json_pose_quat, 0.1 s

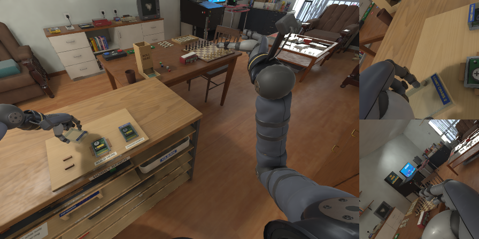R 552 -337 389, 95 32 -1, 32 -94 10, 96, tips 15 -12 123, 21 106 124, 4 106 125, -13 107 122, -28 104 102. L 643 280 53, 0 0 -100, -85 53 0, 33, tips 15 -15 124, 15 -83 125, 6 -44 64, -10 -41 57, -22 -41 52. Base. Camera 128 -25 530, 68 -22 -70, -30 -95 0
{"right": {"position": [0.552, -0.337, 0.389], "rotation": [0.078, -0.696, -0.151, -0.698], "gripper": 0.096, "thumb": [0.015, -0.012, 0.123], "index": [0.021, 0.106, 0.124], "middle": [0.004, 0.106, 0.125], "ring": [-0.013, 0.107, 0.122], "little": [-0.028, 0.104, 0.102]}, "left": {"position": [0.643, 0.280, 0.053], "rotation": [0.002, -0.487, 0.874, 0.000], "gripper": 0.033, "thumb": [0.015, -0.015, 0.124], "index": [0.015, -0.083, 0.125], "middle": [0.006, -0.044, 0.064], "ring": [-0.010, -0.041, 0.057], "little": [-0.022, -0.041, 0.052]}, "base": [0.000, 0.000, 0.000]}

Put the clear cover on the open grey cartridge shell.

{"right": {"position": [0.553, -0.337, 0.389]}, "left": {"position": [0.634, 0.266, 0.054], "rotation": [-0.001, -0.623, 0.783, -0.001], "gripper": 0.018, "thumb": [0.015, -0.033, 0.121], "index": [0.016, -0.065, 0.124], "middle": [0.006, -0.045, 0.063], "little": [-0.021, -0.041, 0.052]}}
